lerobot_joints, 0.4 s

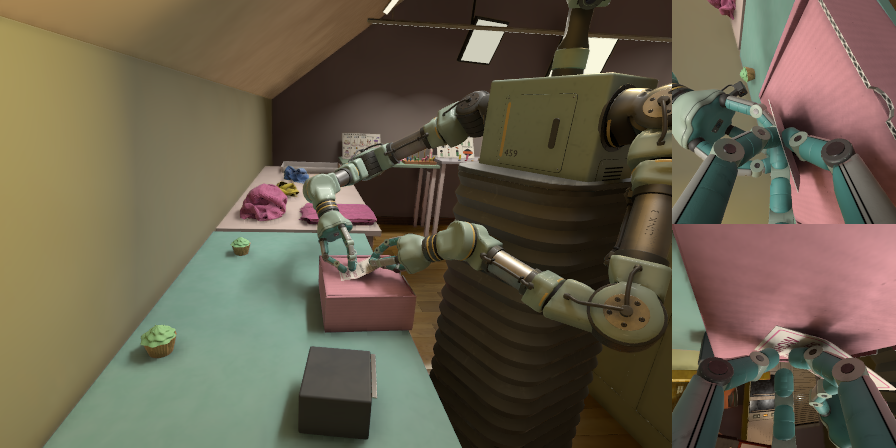R joints 41 52 -57 93 -94 73 29, 456 -181 114, -2 74 -67, -87 32 38, 11, tips 0 -14 147, 12 6 147, -12 7 147. L joints 32 19 -73 114 32 -50 64, 389 -155 126, 36 -81 -46, -64 15 -76, 0, tips 0 6 147, 7 -5 147, -5 -8 147. Torso joints 464. Base. Camera 867 526 480, -44 -84 -30, -89 45 4
{"right_j1.pos": 41.4, "right_j2.pos": 51.9, "right_j3.pos": -56.6, "right_j4.pos": 93.4, "right_j5.pos": -93.8, "right_j6.pos": 73.1, "right_j7.pos": 29.2, "right_grip.pos": 8, "right_thumb_x.pos": 0.0, "right_thumb_y.pos": -13.7, "right_thumb_z.pos": 146.7, "right_index_x.pos": 12.2, "right_index_y.pos": 6.5, "right_index_z.pos": 146.6, "right_middle_x.pos": -11.6, "right_middle_y.pos": 6.6, "right_middle_z.pos": 146.9, "left_j1.pos": 31.9, "left_j2.pos": 18.7, "left_j3.pos": -72.9, "left_j4.pos": 114.3, "left_j5.pos": 32.1, "left_j6.pos": -49.9, "left_j7.pos": 64.2, "left_grip.pos": 0, "left_thumb_x.pos": 0.0, "left_thumb_y.pos": 5.7, "left_thumb_z.pos": 147.4, "left_index_x.pos": 6.7, "left_index_y.pos": -5.0, "left_index_z.pos": 147.4, "left_middle_x.pos": -5.3, "left_middle_y.pos": -7.5, "left_middle_z.pos": 146.5, "t1.pos": 464.4, "forward.pos": 0.0, "left.pos": 0.0, "turn_left.pos": 0.0}

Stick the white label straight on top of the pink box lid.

{"right_j1.pos": 40.0, "right_j2.pos": 51.0, "right_j3.pos": -56.8, "right_j4.pos": 91.3, "right_j5.pos": -93.4, "right_j6.pos": 72.2, "right_j7.pos": 27.0, "right_grip.pos": 8, "right_thumb_x.pos": 0.0, "right_thumb_y.pos": -13.3, "right_thumb_z.pos": 145.9, "right_index_x.pos": 11.6, "right_index_y.pos": 6.3, "right_index_z.pos": 145.9, "right_middle_x.pos": -11.9, "right_middle_y.pos": 6.8, "right_middle_z.pos": 147.0, "left_j1.pos": 32.1, "left_j2.pos": 18.6, "left_j3.pos": -72.9, "left_j4.pos": 114.1, "left_j5.pos": 32.2, "left_j6.pos": -49.9, "left_j7.pos": 64.1, "left_grip.pos": 0, "left_thumb_x.pos": 0.0, "left_thumb_y.pos": -2.4, "left_thumb_z.pos": 143.4, "left_index_x.pos": -2.3, "left_index_y.pos": 0.0, "left_index_z.pos": 142.4, "left_middle_x.pos": 0.8, "left_middle_y.pos": -0.4, "left_middle_z.pos": 142.4, "t1.pos": 464.3, "forward.pos": -0.1, "left.pos": 0.2, "turn_left.pos": 0.0}
